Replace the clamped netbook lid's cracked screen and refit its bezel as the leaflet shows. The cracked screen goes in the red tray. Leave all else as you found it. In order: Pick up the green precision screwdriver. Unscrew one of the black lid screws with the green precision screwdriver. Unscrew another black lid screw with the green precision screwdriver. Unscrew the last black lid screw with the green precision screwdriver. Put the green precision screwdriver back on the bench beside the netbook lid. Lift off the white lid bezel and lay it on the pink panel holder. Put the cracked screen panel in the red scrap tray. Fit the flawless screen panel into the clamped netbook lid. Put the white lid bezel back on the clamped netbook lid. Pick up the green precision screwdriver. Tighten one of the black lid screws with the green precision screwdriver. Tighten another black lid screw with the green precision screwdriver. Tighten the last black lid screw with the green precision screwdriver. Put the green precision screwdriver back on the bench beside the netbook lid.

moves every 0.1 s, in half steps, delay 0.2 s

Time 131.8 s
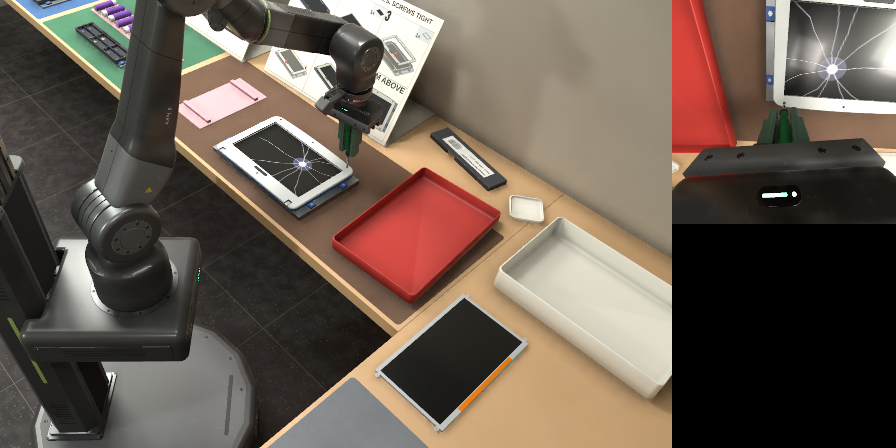C546 R512704502499600499420500560017e444596465

R499510499500384500500
R499510499500382500500
R499510499500380500500
R499510499499380501500
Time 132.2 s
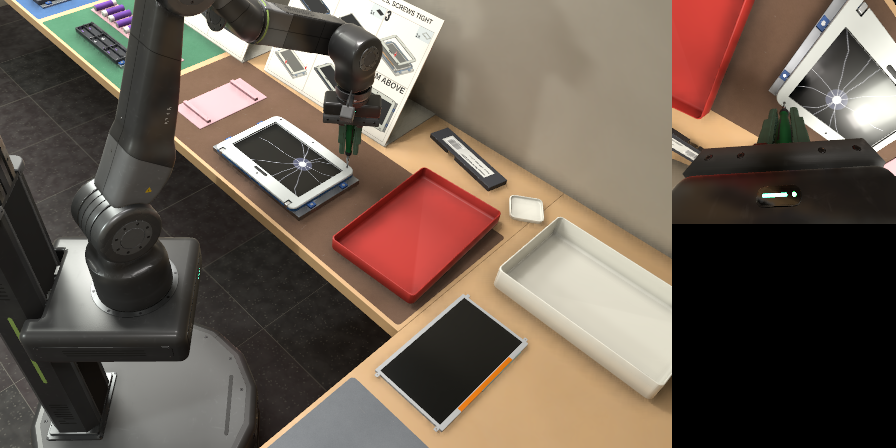C546 R512704502501600499402501483017e444596465

R500510500499382501500
R499510499499382501500
R499510499500382500500
R499510499500380500500
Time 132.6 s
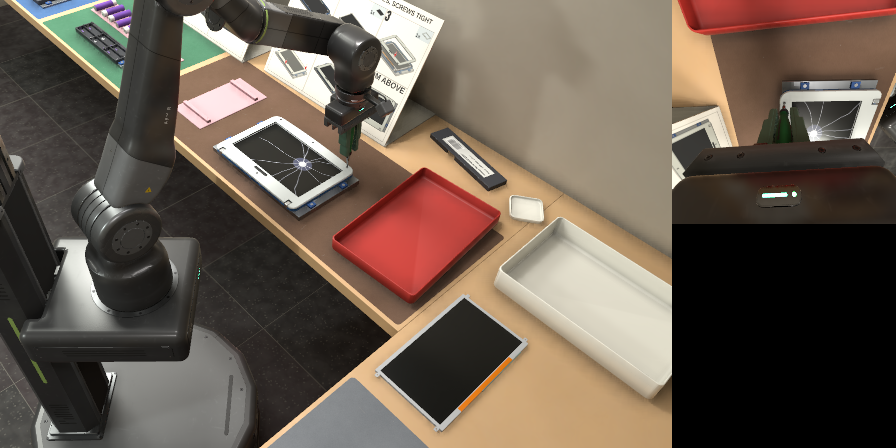C546 R512704502502600500452500412017e443596465

R499510499500380500500
R499510499500382500500
R500510500499382499500
R500510500499382499500
